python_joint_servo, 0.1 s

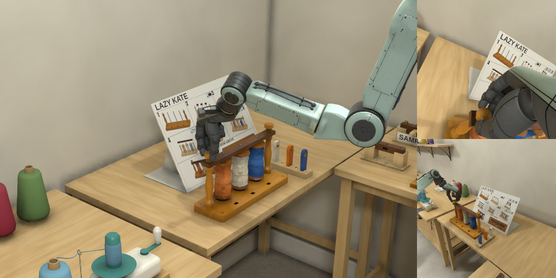R joints -35 10 96 -26 -79 46, 570 250 198, 0 1 -100, 98 -21 0, 20, tips 20 35 149, 31 74 150, 8 75 150, -13 51 67. Torso joints 832. Base. Camera -879 1332 1013, 74 -55 -39, -59 -80 1
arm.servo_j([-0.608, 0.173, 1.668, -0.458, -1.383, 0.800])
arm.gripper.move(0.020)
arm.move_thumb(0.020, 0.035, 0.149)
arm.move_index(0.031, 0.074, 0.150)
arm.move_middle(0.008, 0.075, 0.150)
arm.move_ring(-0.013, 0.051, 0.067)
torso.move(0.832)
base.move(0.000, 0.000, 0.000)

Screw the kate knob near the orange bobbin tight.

arm.servo_j([-0.660, 0.246, 1.567, -0.586, -1.536, 1.107])
arm.gripper.move(0.005)
arm.move_thumb(0.021, 0.055, 0.143)
arm.move_index(0.029, 0.065, 0.147)
arm.move_middle(0.008, 0.066, 0.147)
arm.move_ring(-0.013, 0.051, 0.068)
